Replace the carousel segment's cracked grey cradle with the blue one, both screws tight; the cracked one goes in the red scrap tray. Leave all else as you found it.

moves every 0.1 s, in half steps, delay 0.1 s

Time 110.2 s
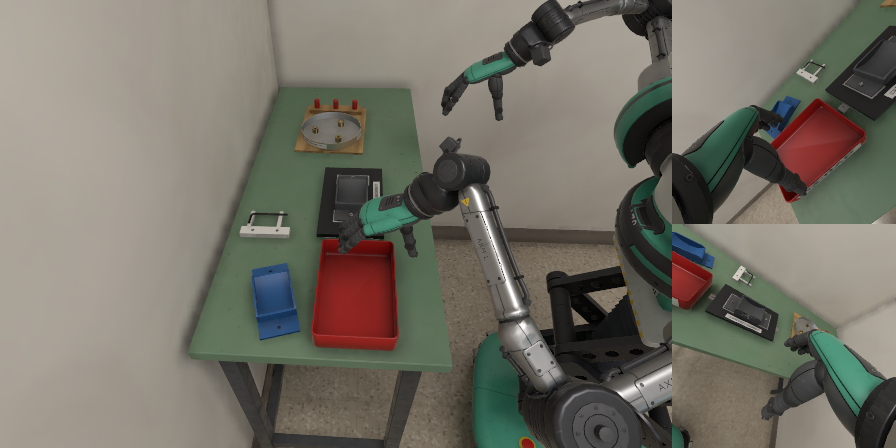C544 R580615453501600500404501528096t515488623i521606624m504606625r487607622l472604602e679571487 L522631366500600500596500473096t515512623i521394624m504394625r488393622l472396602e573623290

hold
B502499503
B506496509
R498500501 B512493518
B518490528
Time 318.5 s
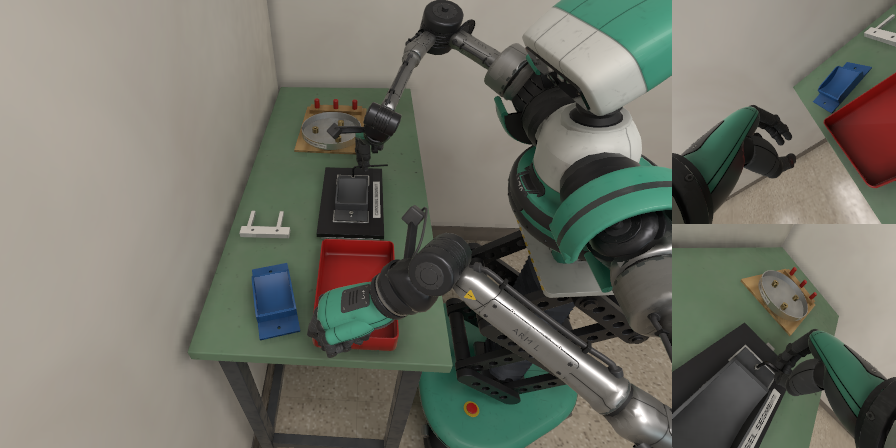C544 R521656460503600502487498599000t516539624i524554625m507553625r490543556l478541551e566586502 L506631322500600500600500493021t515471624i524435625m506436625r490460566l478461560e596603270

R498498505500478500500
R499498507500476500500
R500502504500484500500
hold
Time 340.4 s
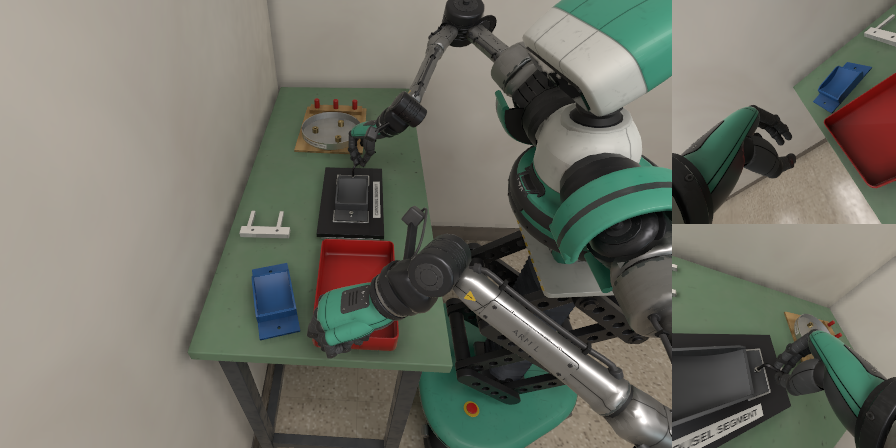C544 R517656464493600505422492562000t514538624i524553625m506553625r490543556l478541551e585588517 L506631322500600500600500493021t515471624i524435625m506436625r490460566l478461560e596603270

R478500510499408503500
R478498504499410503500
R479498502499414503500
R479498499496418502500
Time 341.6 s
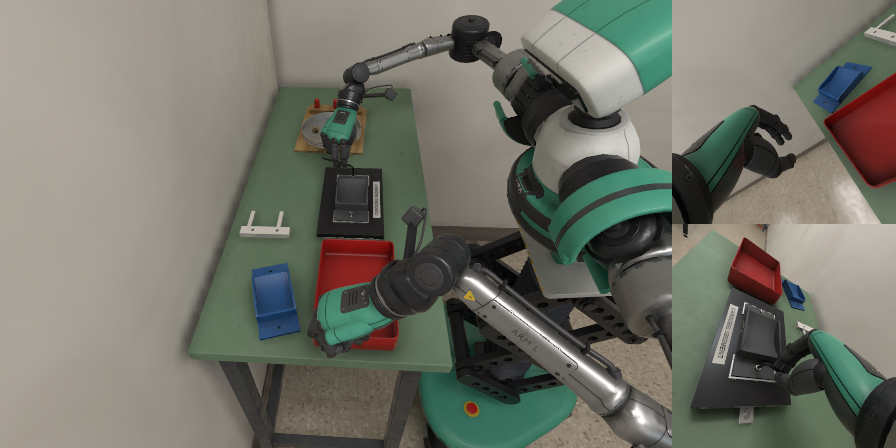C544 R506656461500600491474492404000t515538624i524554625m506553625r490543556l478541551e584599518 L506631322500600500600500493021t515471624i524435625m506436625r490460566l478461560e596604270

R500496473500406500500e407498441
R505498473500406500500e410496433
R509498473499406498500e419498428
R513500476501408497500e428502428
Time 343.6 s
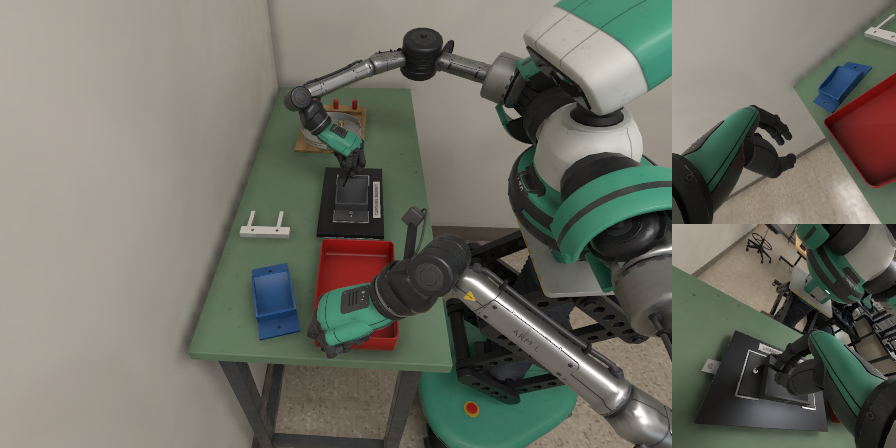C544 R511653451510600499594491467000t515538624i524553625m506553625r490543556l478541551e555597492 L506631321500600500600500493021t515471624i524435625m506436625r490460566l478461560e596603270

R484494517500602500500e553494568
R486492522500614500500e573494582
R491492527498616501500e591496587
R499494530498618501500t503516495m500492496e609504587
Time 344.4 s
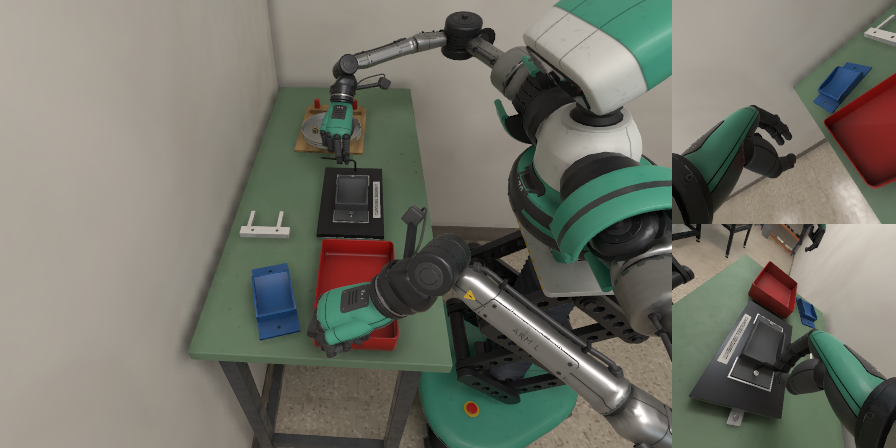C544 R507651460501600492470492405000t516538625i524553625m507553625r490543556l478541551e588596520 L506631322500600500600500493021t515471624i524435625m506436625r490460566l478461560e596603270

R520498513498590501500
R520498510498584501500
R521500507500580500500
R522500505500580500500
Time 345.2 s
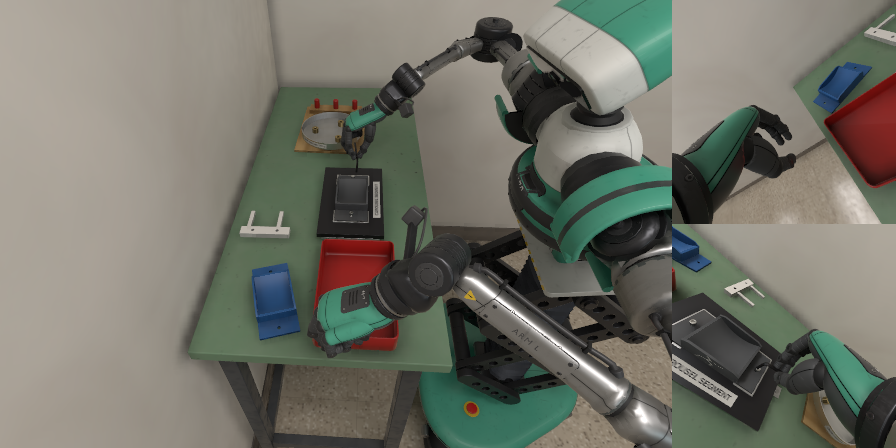C544 R516651465492600497400492504000t516538625i524553625m507553625r490543556l478541551e606601525 L506631322500600500600500493021t515471624i524435625m506436625r490460566l478461560e596603270

R527502482501612497500e366442449 Le500500500
R524500477501616497500e354440424
R523500473503616496500e364444408
R517500476503596496500e398446409
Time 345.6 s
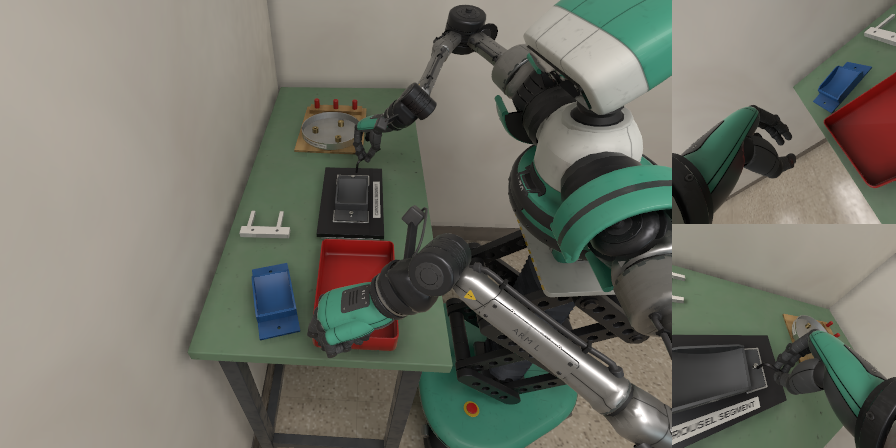C544 R522651462491600503435492575000t516538625i524553625m507553625r490543556l478541551e582591516 L506631322500600500600500493021t515471624i524435625m506436625r490460566l478461560e596603270

R511498481503568496500e438448428
R506496490503538496500e469462455
R505498497503516496500
R503500501501504497500
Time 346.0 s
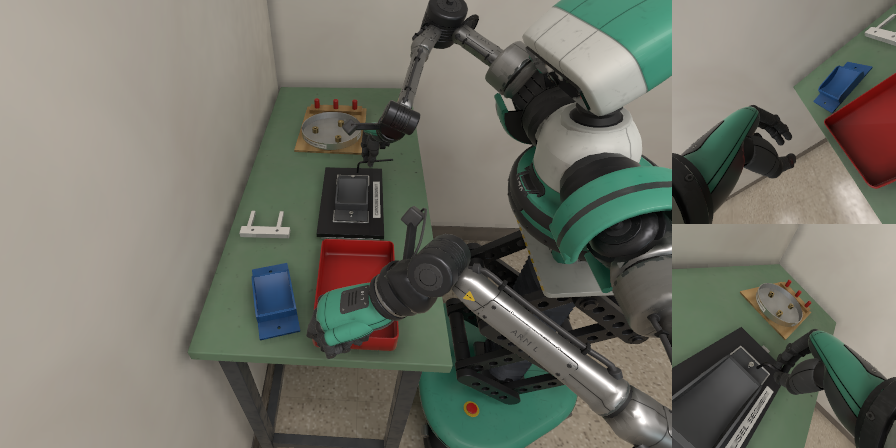C544 R524651458495600508482491598000t516538625i524553625m507553625r490543556l478541551e567581502 L506631321500600500600500493021t515471624i524435625m506436625r490460566l478461560e596604270

R500500500
hold
hold
hold
R487510506497498493500
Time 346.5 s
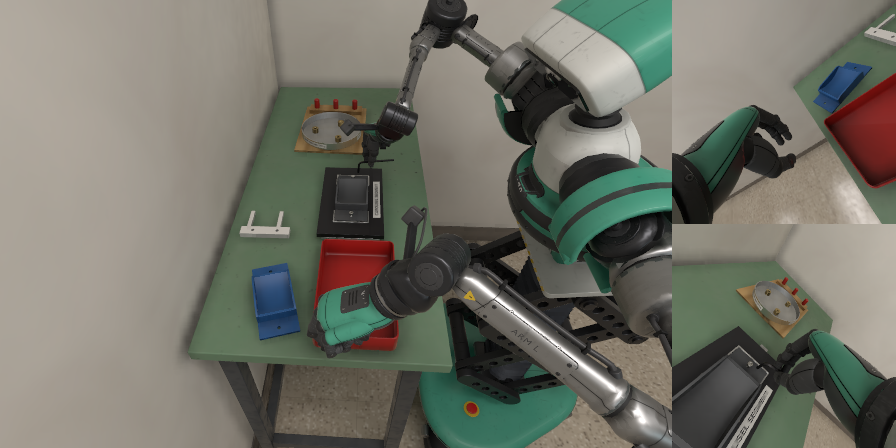C544 R524651458496600509484491598000t516538625i524553625m507553625r490543556l478541551e567581501 L506631322500600500600500493021t515471624i524435625m506436625r490460566l478461560e596604270

R475518512491498486500
R478516510492500488500
R487508506497500495500
R496504502499498498500
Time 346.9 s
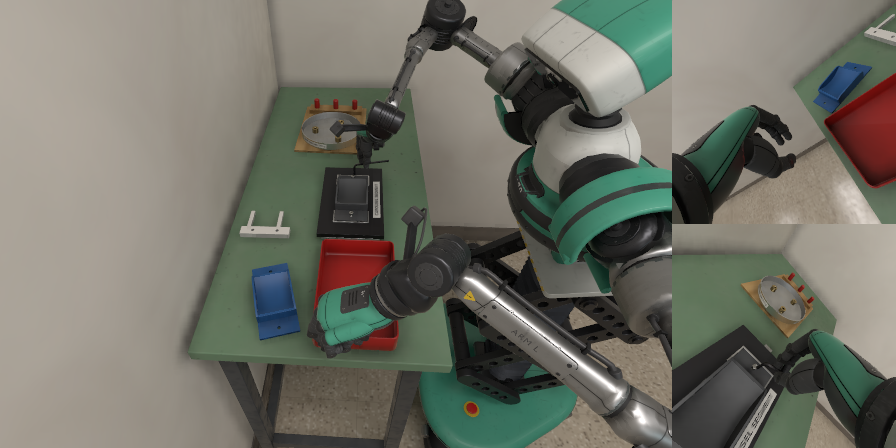C544 R521654460503600504483496598000t516538625i524553625m507553625r490543556l478541551e566583502 L506631322500600500600500493021t515471624i524435625m506436625r490460566l478461560e596604270

R500500500t501517493i498493497
hold
hold
hold
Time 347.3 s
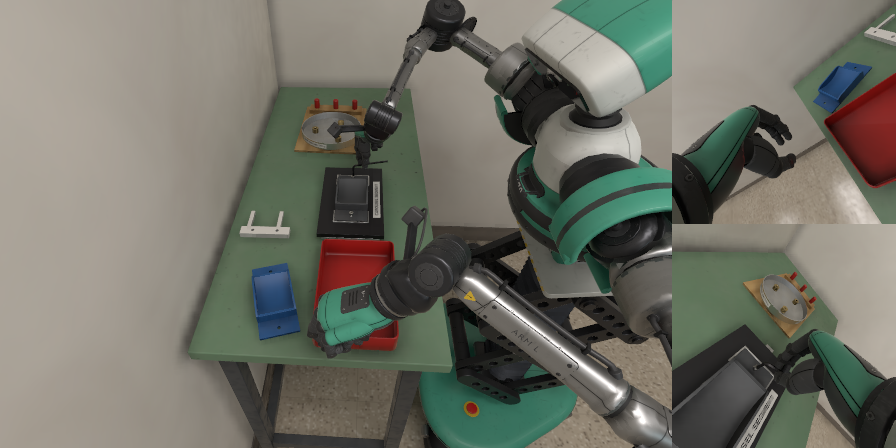C544 R520655460504600504482497598000t515539624i524554625m507553625r490543556l478541551e566583502 L506631322500600500600500493021t515471624i524435625m506436625r490460566l478461560e596604270

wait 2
R501500502
R501502502
R501502502
R501502502500502500500
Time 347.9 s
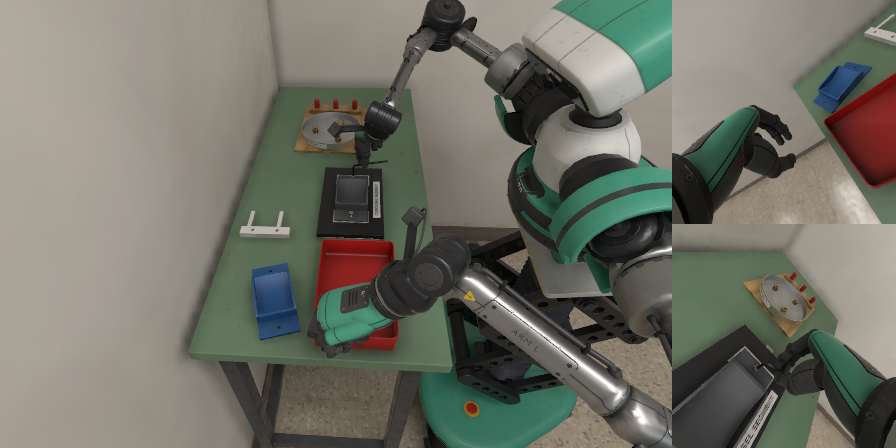C544 R520655460504600504482497598000t515539624i524554625m507553625r490543556l478541551e566583502 L506631322500600500600500493021t515471624i524435625m506436625r490460566l478461560e596604270

R502502499500506500500
R503502496500510500500
R500500500500500500500
R499500503500492500500
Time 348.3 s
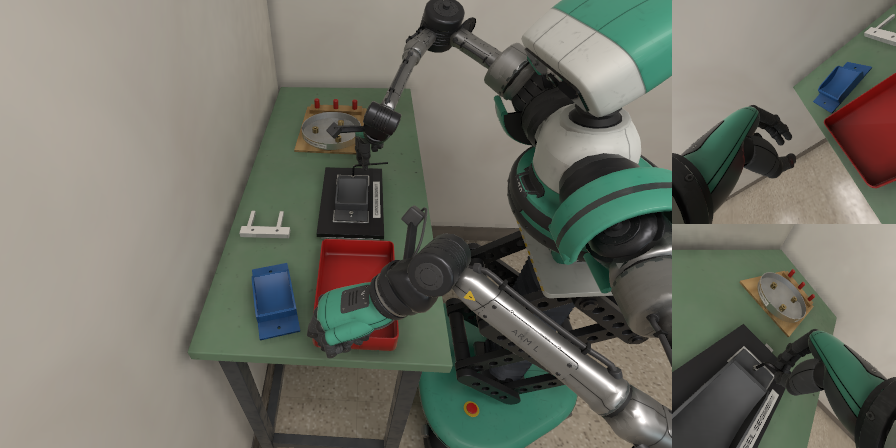C544 R521655460504600504486497599000t515539624i524554625m507554626r490543556l478541551e566584501 L506631322500600500600500493021t515471624i524435625m506436625r490460566l478461560e596604270

R502502499500504500500
R502502495500516500500
R499502498500502500500
R498500505500482500500
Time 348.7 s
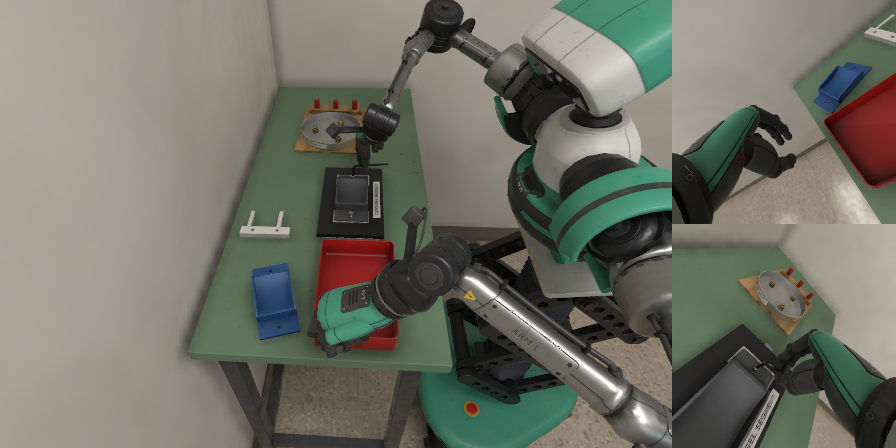C544 R521656460504600504489497599000t515539624i524554625m507554626r490543556l478541551e565584501 L506631322500600500600500493021t515471624i524435625m506436625r490460566l478461560e596604270

R500500504500494500500e502496499
R503500496500514500500e489496486
R501500497500508500500
R499502503500488500500
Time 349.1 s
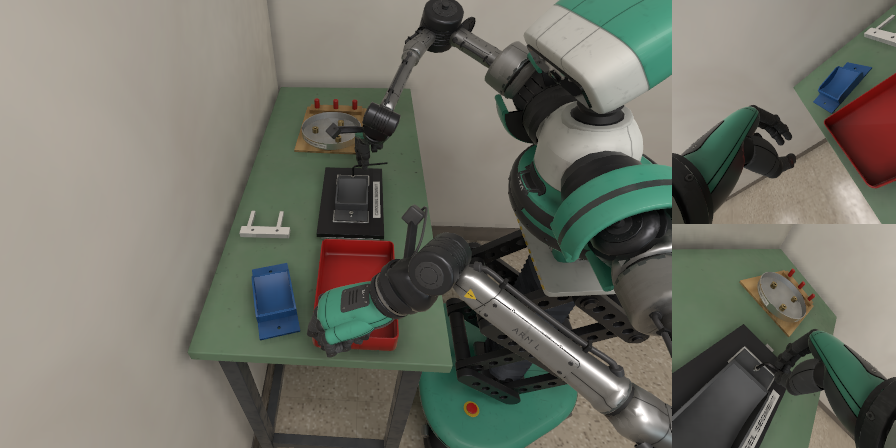C544 R521656460504600504487497599000t515539624i524554625m507554626r490543556l478541551e565584501 L506631322500600500600500493021t515471624i524435625m506436625r490460566l478461560e597603270

R498500505500476500500
R498498505500474500500
R500498504500484500500
hold
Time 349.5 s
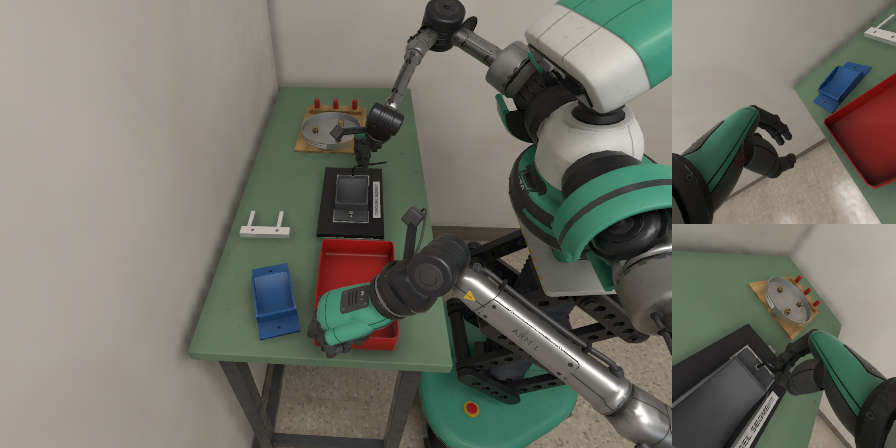C544 R520656461503600504474497597000t515539624i524554625m507554626r490543556l478541551e567584503 L506631322500600500600500493021t515471624i524435625m506436625r490460566l478461560e596603270

Rt502516494i499493498m498491495
hold
hold
R498498505500480500500
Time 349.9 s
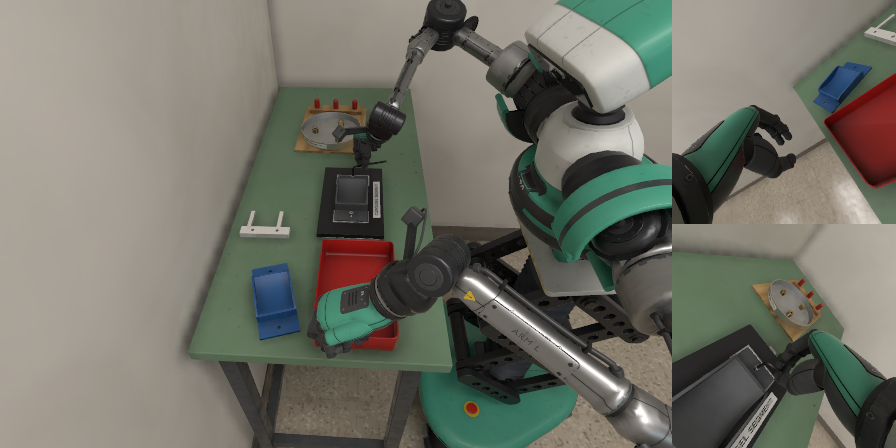C544 R520656461503600505472497596000t515539624i524554626m506554625r490543556l478541551e568584504 L506631322500600500600500493021t515471624i524435625m506436625r490460566l478461560e596603270

R496498511500458500500
R493500517500434500500e555502545
R489500519501416502500e578510560
R485498516501406502500e590542567
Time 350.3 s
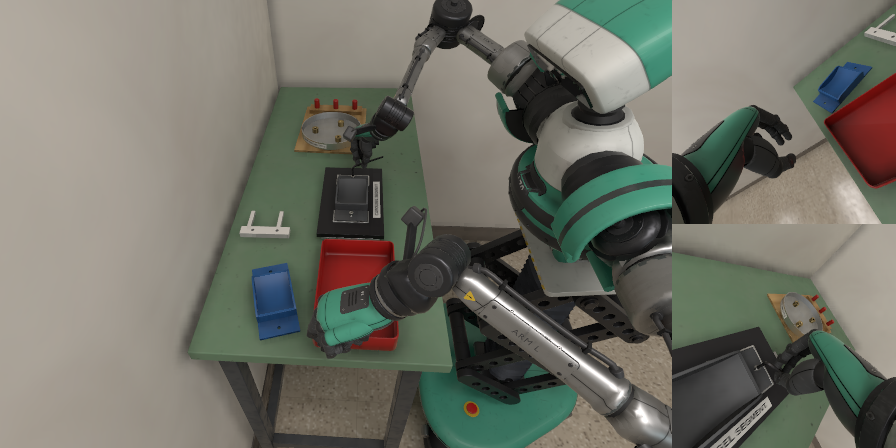C544 R519656463502600505446497584000t515539624i524554626m506553625r490543556l478541551e574584509 L506631321500600500600500493021t515471624i524435625m506436625r490460566l478461560e596603270

R482498513501404502500
R479500512501404502500
R479498508499404503500
R477498502498406501500
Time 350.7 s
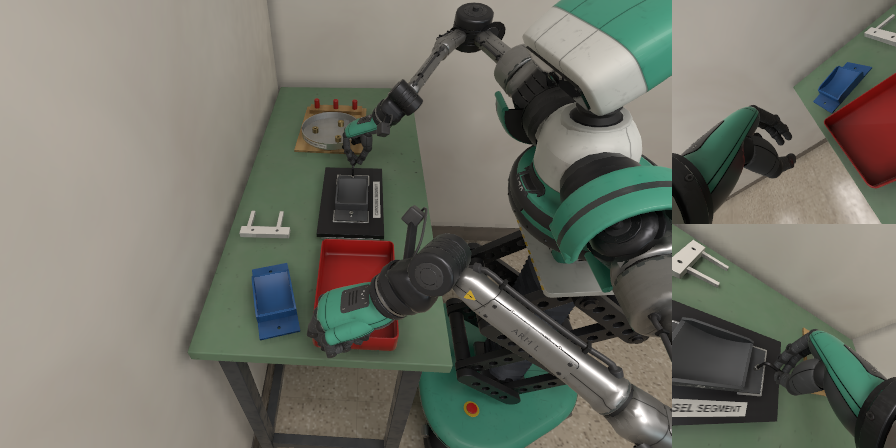C544 R515656466499600506404497529000t516539624i524554626m506553625r490543556l478541551e594593521 L506631322500600500600500493021t515471624i524435625m506436625r490460566l478461560e596603270

R478498500499406503500
R478498495499410503500
R479498493498414501500
R481498489498416501500
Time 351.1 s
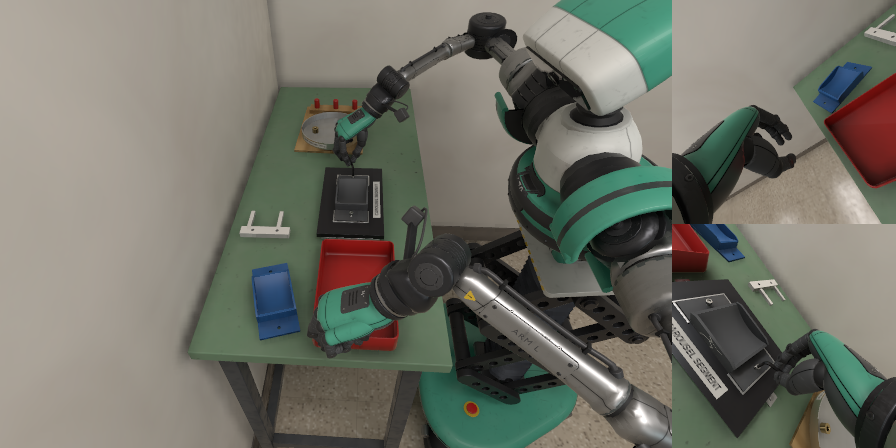C544 R511656465496600504408498461000t516539624i524554626m506553625r490543556l478541551e602599524 L506631322500600500600500493021t515471624i524435625m506436625r490460566l478461560e596603270

R485498487498418501500
R487498486498424501500e453502485
R490498485498438501500t501516494i498492496m500492496
R494498487498456501500
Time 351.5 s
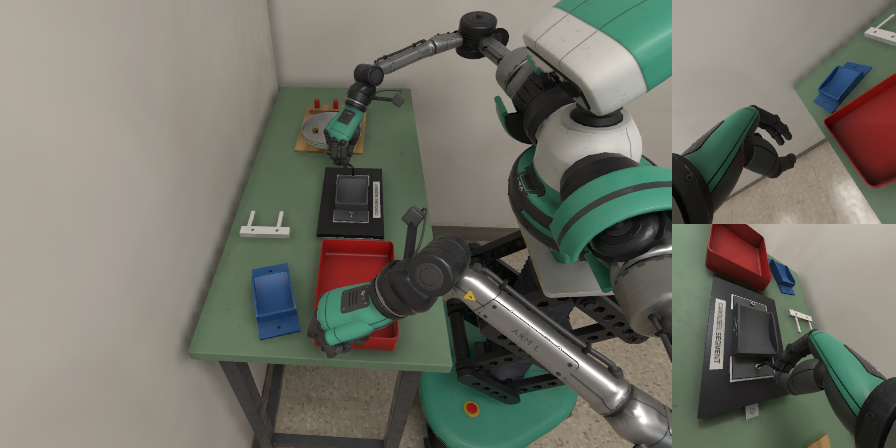C544 R507656463495600500446497416000t516539624i524554626m506553625r490543556l478541551e595598522 L506631322500600500600500493021t515471624i524435625m506436625r490460566l478461560e596604270

hold
hold
R502500499499500498500
hold
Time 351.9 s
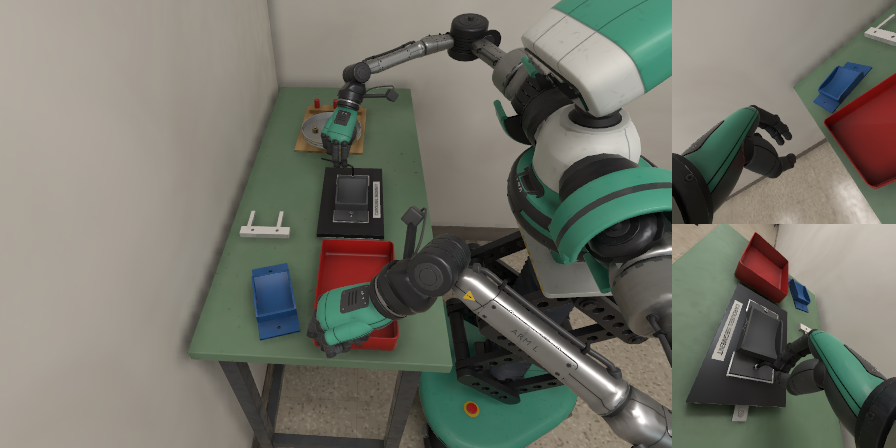C544 R506656461494600499463497407000t516539624i524554625m506553625r490543556l478541551e590598521 L506631322500600500600500493021t515471624i524435625m506436625r490460566l478461560e596604270

hold
hold
R502498499
hold
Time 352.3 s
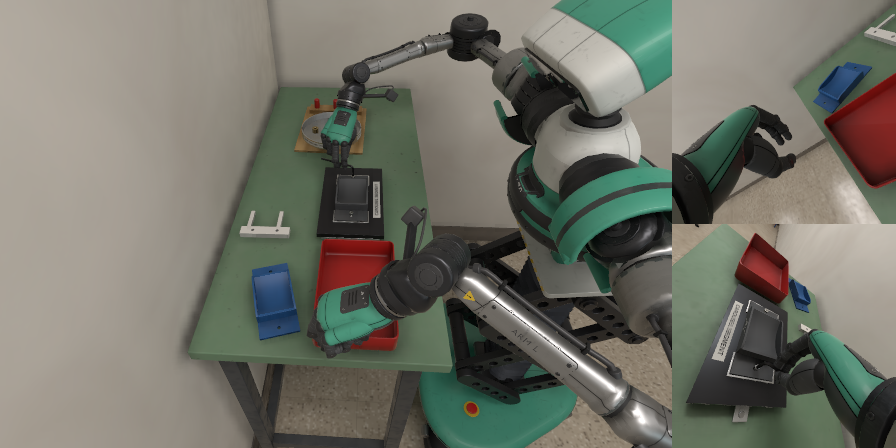C544 R506656461495600498463497407000t516539624i524554625m506553625r490543556l478541551e590598521 L506631322500600500600500493021t515471624i524435625m506436625r490460566l478461560e596604270

R502494499
R502490499
R500472500
R502454504
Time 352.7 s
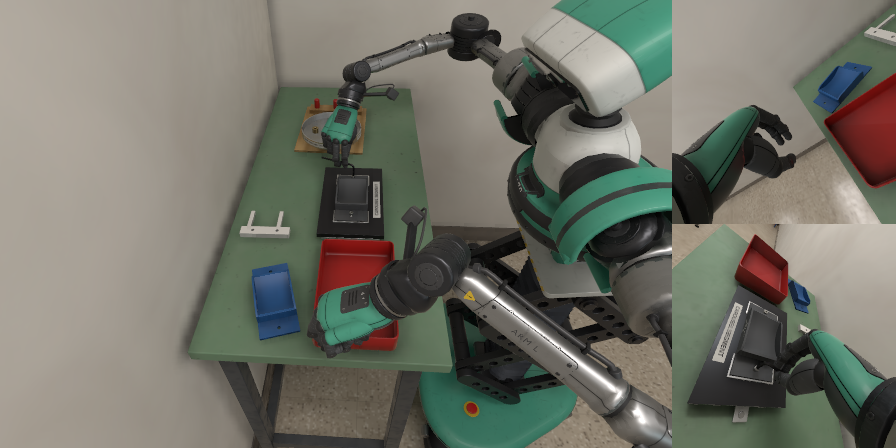C544 R507654461495600498463497407000t516539624i524554625m506553625r490543556l478541551e590598521 L506631322500600500600500493021t515471624i524435625m506436625r490460566l478461560e596604270

R508440516500506500500
R517440530500516500500
R530454552500528500500
R541474571501536497500
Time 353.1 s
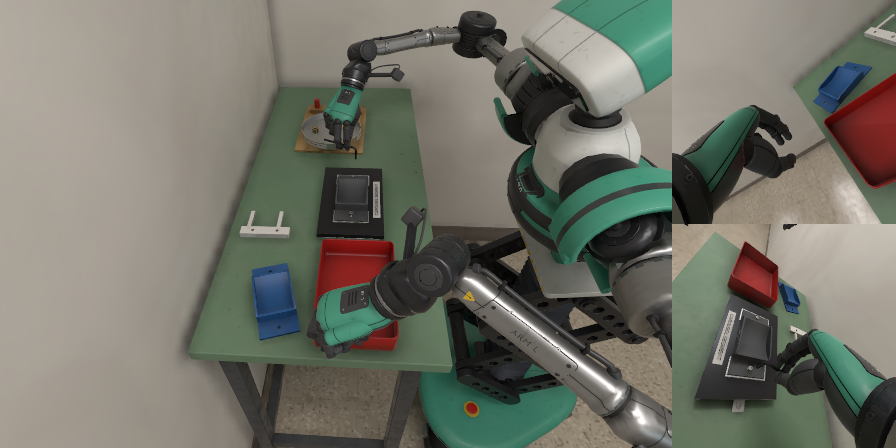C544 R509642466495600499456496410000t516539624i524554625m506553625r490543556l478541551e594597522 L505631322500600500600500493021t515471624i524435625m506436625r490460566l478461560e596604270

R548484581501540497500
R549486583501542497500 L500500504
R547486584501544497500 L501504526
R547486584500544496500 L503510552e458546509
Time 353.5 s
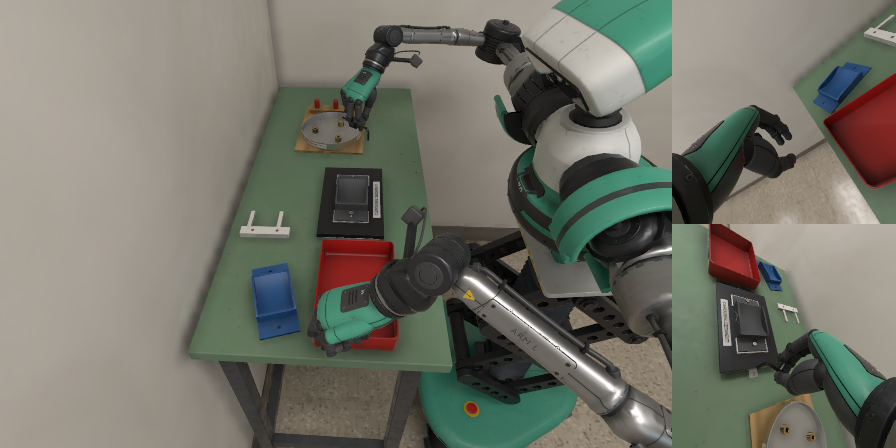C544 R519639483496600500431497428000t516539624i524554625m506553625r490543556l478541551e613603526 L506631323500600500600500493021t515471624i524435625m506436625r490460566l478461560e596604270

R548488586500544496500 L503516581e430566525
R548488586499544498500e568538489 L503518603e410576539
R548488586499544498500 L506520613
R550490585500542496500 L507520615
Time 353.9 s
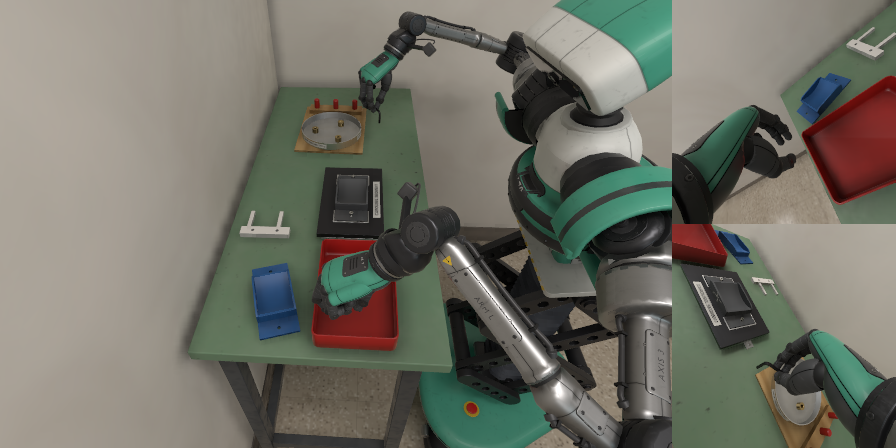C544 R530636501497600500411498455000t516539624i524554625m506553625r490543556l478541551e629611525 L506635341500600500600500493021t515471624i524435625m506436625r490460566l478461560e582617275

R549486583500542496500 L506518613
R547486584499544498500e540526483 L506520613
R548486586499544498500 L506522613
R546488582499542498500 L506520613
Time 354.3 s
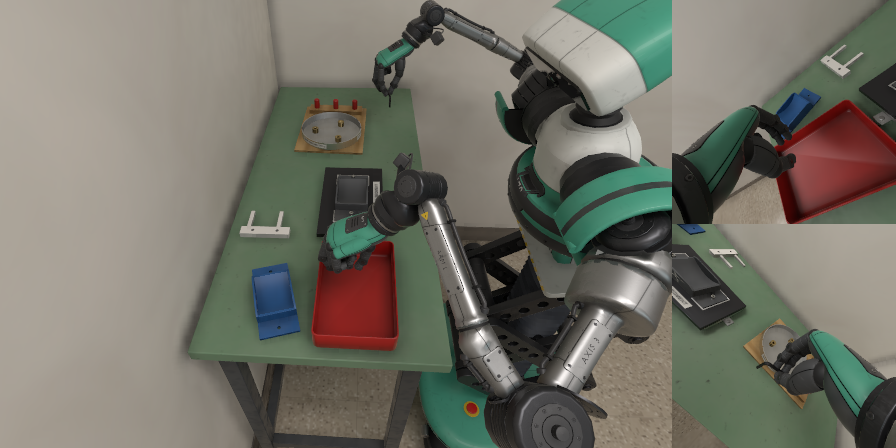C544 R540633519499600500401499486000t516539624i524554625m506553625r490543556l478541551e640618521 L508639365500600499600500493021t515471624i524435625m506436625r490460566l478461560e563628290

R536492560501532497500 L506520613
R523494538501520497500 L505520611
R509496518 L505522611502498499500
L505522611e460504593
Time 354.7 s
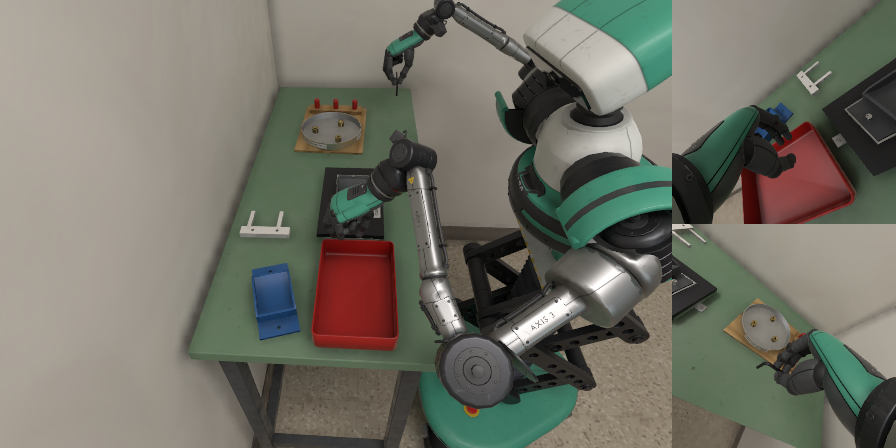C544 R547631531500600500400500507000t516539624i524554625m506553625r490543556l478541551e646620518 L509644390500600499600500494021t515471624i524435625m506436625r490460566l478461560e549633310

L505520611
L506520608
R500498500500500500500 L507528601e486500582
L506536586e487484560
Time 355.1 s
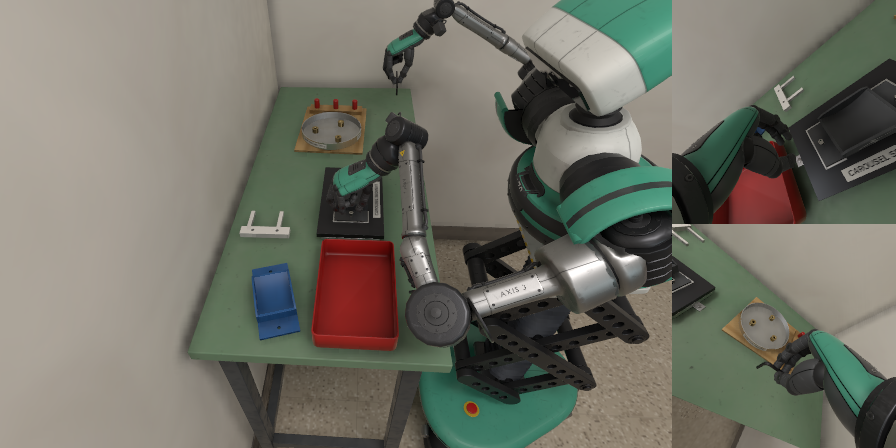C544 R547631531500600500400500506000t516539624i524554625m506553625r490543556l478541551e646620518 L510649414501600499600499494021t515471624i524435625m506436625r490460566l478461560e542634331

L503538552e490476525
L500536518e494482496
L500522500e497492488
hold
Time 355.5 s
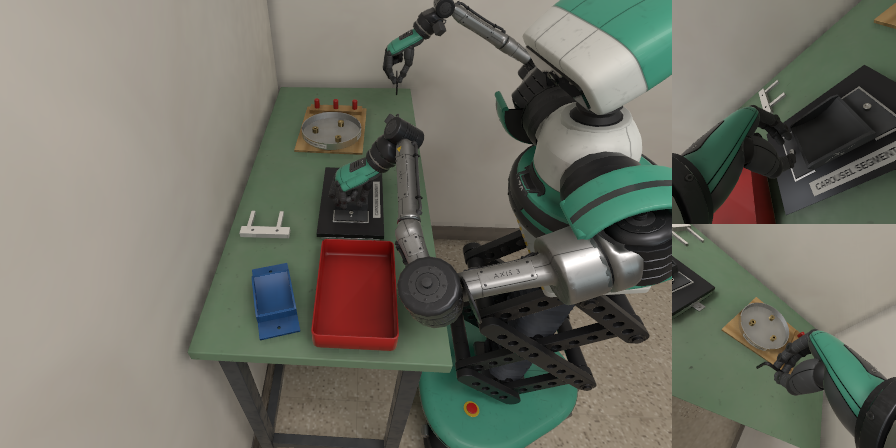C544 R547631531500600500400500507000t516539624i524554625m506553625r490543556l478541551e646619518 L511657423500600499600500494021t515471624i524435625m506436625r490460566l478461560e540630339

hold
hold
hold
hold
hold
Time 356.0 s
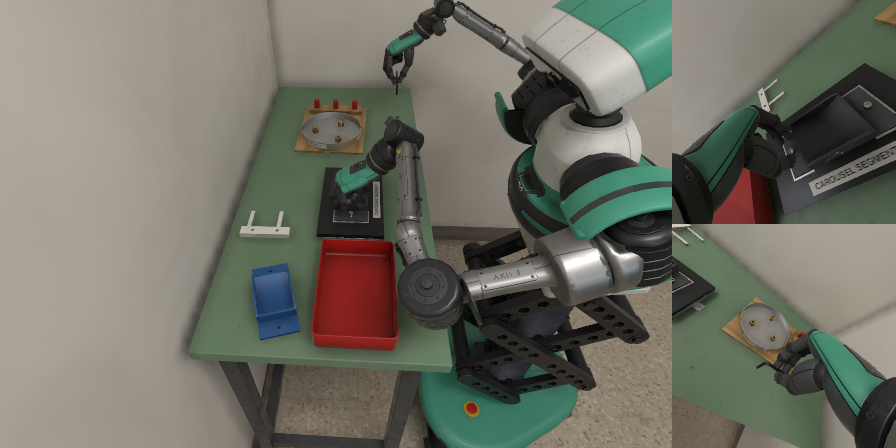C544 R547631531500600500400500507000t516539624i524554625m506553625r490543556l478541551e646620518 L511657423500600500600500494021t515471624i524435625m506436625r490460566l478461560e540630339

hold
L499506498t500498500i500502500m500501500
L499512498t500496499m500502499l501500499
L501520497t500498500i500501500m500501500l501500500
L503524496t500497499i500501499m500502499l500500499
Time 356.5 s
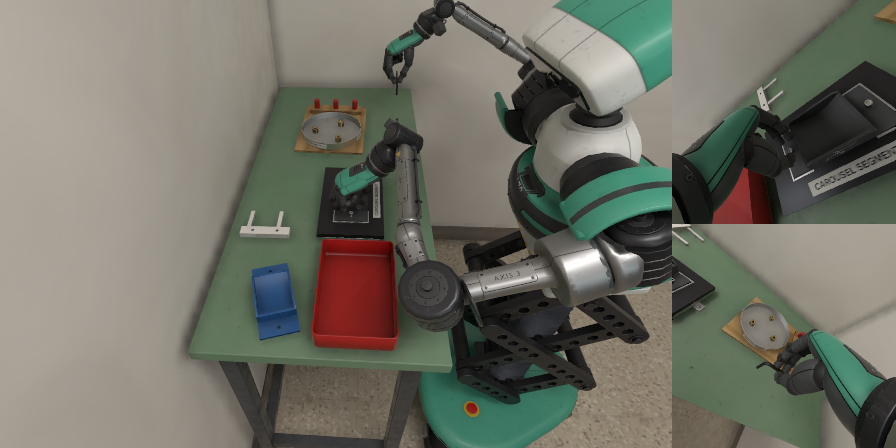C544 R547631531500600500400500507000t516539624i524554625m506553625r490543556l478541551e646619518 L511659423500600500600500494017t515469624i524437625m506437625r490460566l479461560e540631338

L501518497t500501500i500500501m501500500l500499500
L501510497i500500501
L499506498t500502501
hold
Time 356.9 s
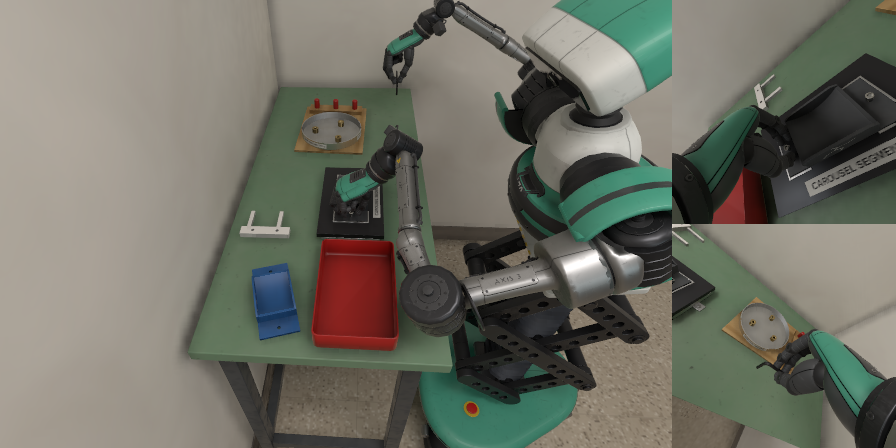C544 R547631531500600500400500507000t516539624i524554625m506553625r490543556l478541551e646619518 L511662422500600500600500494017t515469624i524437626m507437625r490460566l479460559e541632337

Li500500499l500501500
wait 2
Lt500494500i500504500m500504500
Li500503501
Li500504501m500504501
Lt500494499i500505500m500504500
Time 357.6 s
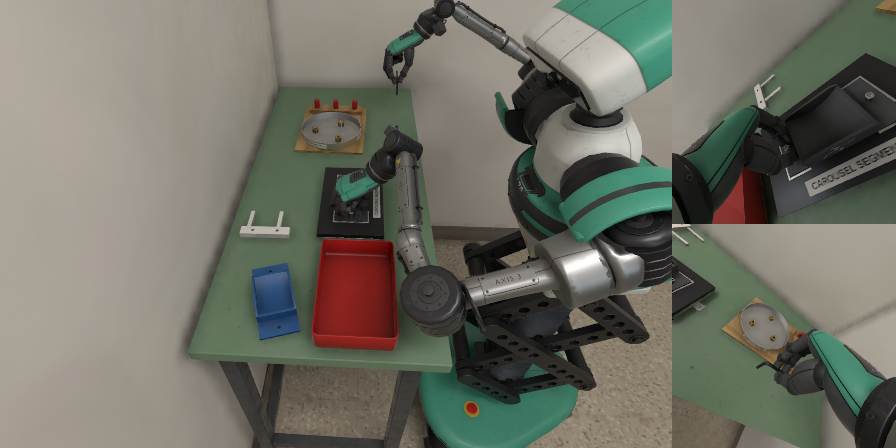C544 R547631531500600500400500507000t516539624i524554625m506553625r490543556l478541551e646619518 L511662422500600500600500494012t515467625i524440625m507440625r490460566l479461559e541632337

Lt500494499i500506499m500505500
L502502499t500495500i500507500m500506500
Lt500501500i500506500m499500500
Lt500499499i500500499m499502499
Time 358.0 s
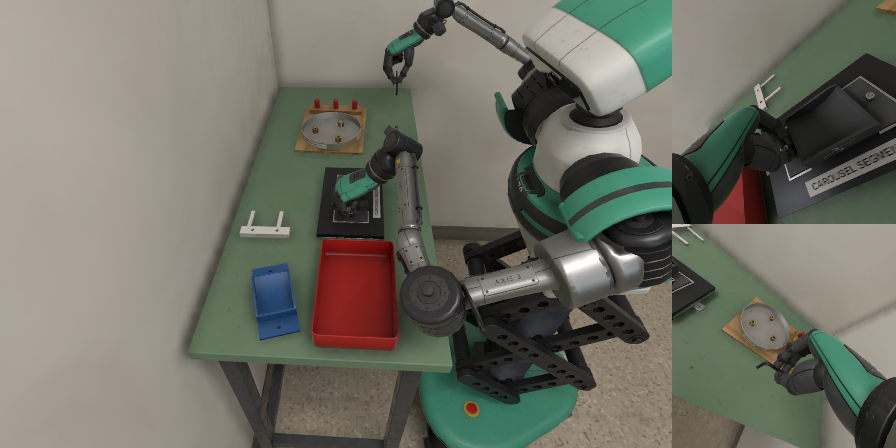C544 R547631531500600500400500507000t516539624i524554625m506553625r490543556l478541551e646620518 L511662422500600500600500494003t515463625i524446626m507444626r490460566l479461559e541632337

Lt500497499r500499499l500499499
Lt500495499i500499500m500504499r500499498l500499498
Li500501500m500503499
Lr500500498l501500498
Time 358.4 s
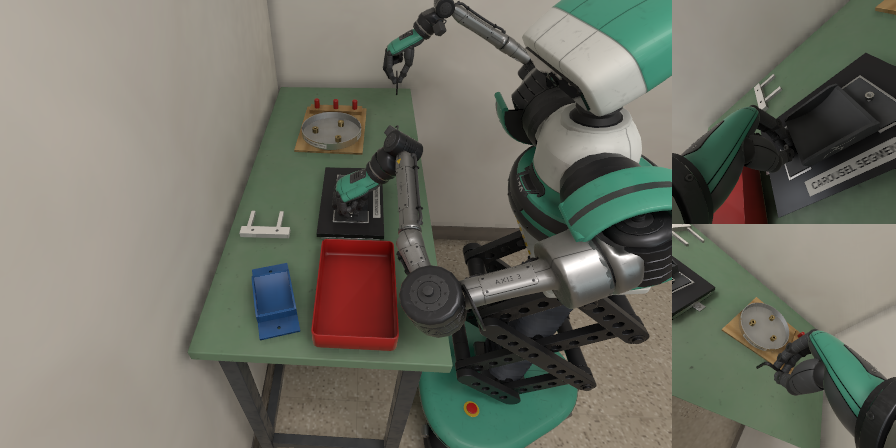C544 R547631531500600500400500507000t516539624i524554625m506553625r490543556l478541551e646620518 L511662422500600500600500494002t515463624i524446625m506444625r490460565l478461559e541632337

hold
hold
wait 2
L500498500
L500494500
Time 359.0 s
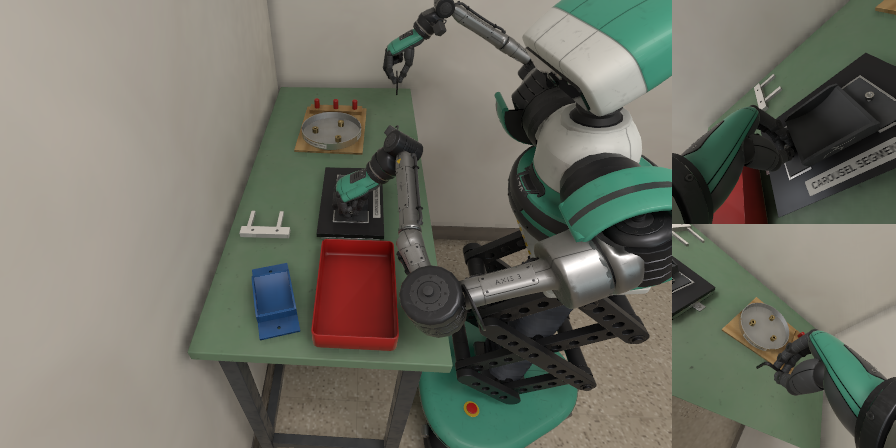C544 R547631531500600500400500507000t516539624i524554625m506553625r490543556l478541551e646619518 L511662422500600500600500494001t516462625i524447625m506445625r490460563l479461557e541632337

L498488501
Rt500516494i498493498 L500484500
L500476500
L500472500
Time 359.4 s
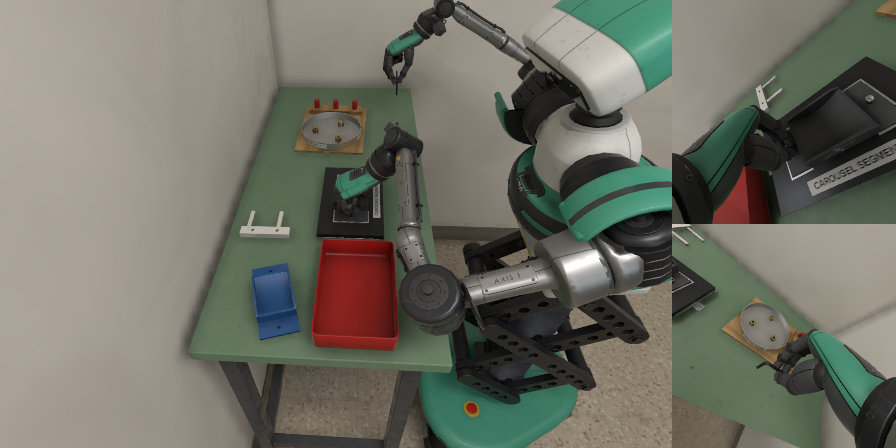C544 R547631531500600500400500507000t515539624i524554625m506553625r490543556l478541551e646620518 L511660422500600500600500494001t516462625i524447625m506445625r490460563l479461557e541632337

L500480500
hold
Lt499497499i499500500r500499499
hold
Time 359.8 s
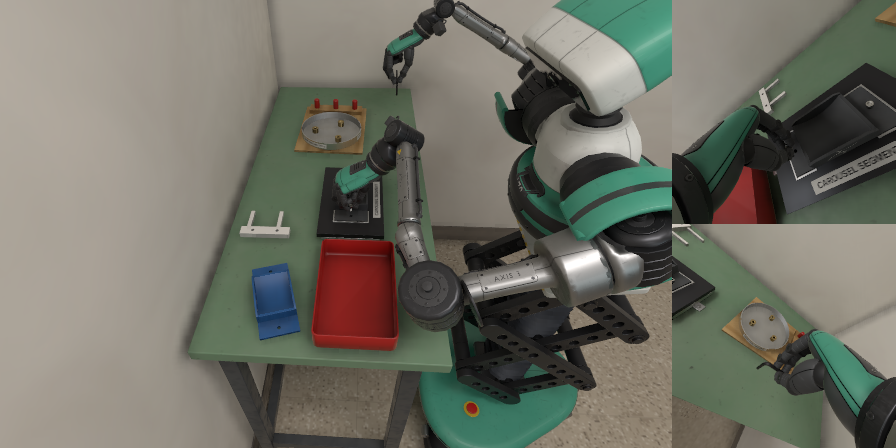C544 R547631531500600500400500507000t515539624i524554626m506553625r490543556l478541551e646619518 L511656422500600500600500494001t516462624i524447625m506445625r490460563l479461557e540630338

L499496498
L497482493
L492468484500498500500
L480470459500496500500e499482470
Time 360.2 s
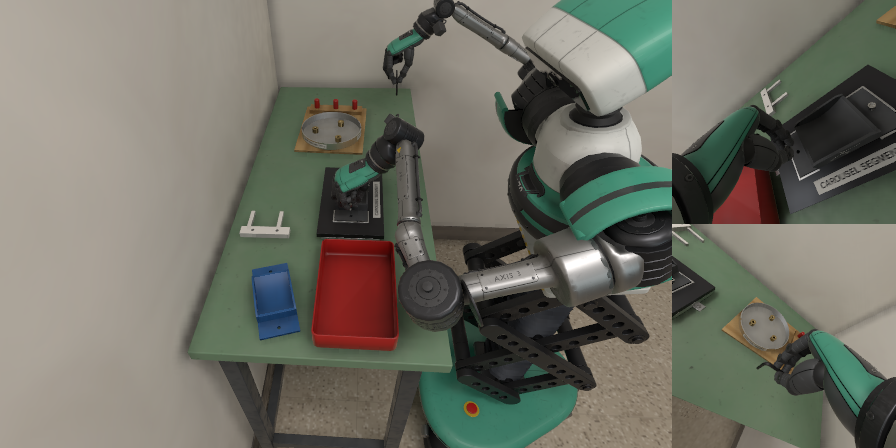C544 R547631531500600500400500507000t515539624i524554626m506553625r490543556l478541551e646620518 L510654421500600500600500494001t515462624i523447625m506445625r491459562l479461557e540630338

L466478434500492500500e502486445
L457488416500490500500e510492433
L453496407500490500500
L453500407500490500500
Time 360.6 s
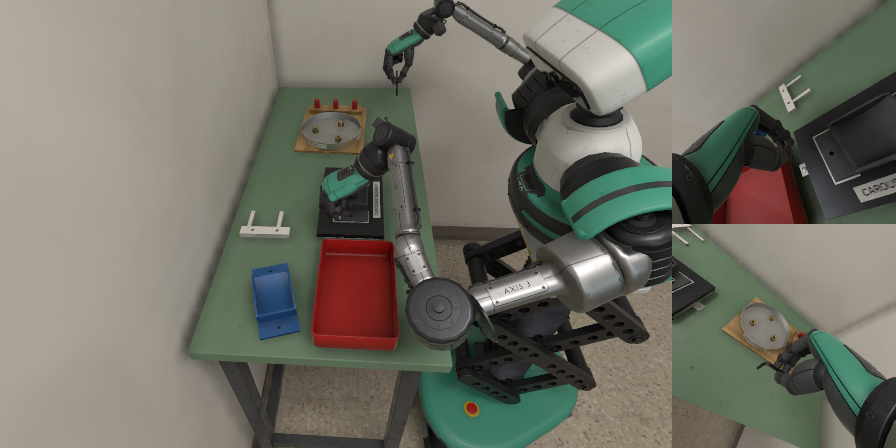C544 R547631531500600500400500507000t515539624i524554626m506553625r490543556l478541551e646619518 L503650407500600500600500500001t515462624i523447625m506445625r491459562l479461557e540627328

L453500407498488501500
L453500407498488501500
L451500408500488500500
L450500406500488500500e526488443
